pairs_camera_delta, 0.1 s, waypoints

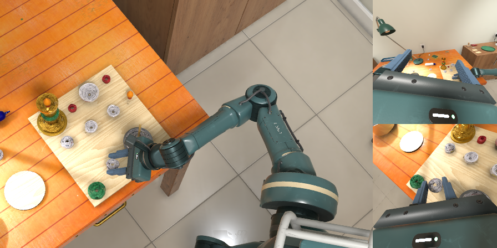R -198 109 1677, -80 17 57, 6 -93 36, 36. L -138 287 1158, -51 -80 31, 79 -31 53, 110. Base. Camera 1687, 12 -34 -93

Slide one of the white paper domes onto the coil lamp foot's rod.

R: position x=+41 y=-23 z=-60 rotation rx=+0.1 ry=+0.2 rz=+0.2 grip=-3 | L: position x=+0 y=+0 z=+0 | base forward=+0 left=+0 turn_left=+0.0
